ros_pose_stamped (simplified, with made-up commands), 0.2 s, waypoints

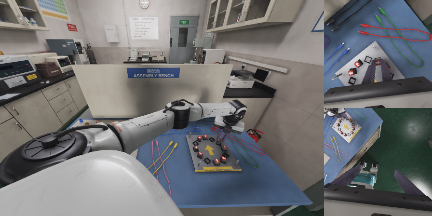R 335 -163 524, 0 0 -100, 0 -100 0, 128. L 686 231 64, 19 9 -98, 42 -91 0, 19. Base. Head 54 32. Camera 123 72 575, 50 68 -53, 81 -59 0
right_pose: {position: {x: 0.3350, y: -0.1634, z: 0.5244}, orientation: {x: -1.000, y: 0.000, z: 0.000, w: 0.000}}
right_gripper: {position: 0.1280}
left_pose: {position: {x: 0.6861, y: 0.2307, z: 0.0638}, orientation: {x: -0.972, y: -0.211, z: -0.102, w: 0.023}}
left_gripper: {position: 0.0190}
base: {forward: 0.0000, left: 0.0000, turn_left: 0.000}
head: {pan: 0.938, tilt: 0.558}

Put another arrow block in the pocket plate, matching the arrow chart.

right_pose: {position: {x: 0.3348, y: -0.1634, z: 0.5245}, orientation: {x: -1.000, y: 0.000, z: 0.000, w: 0.000}}
left_pose: {position: {x: 0.6860, y: 0.2326, z: 0.0546}, orientation: {x: -0.972, y: -0.211, z: -0.103, w: 0.023}}
left_gripper: {position: 0.0000}
base: {forward: 0.0001, left: 0.0000, turn_left: 0.000}
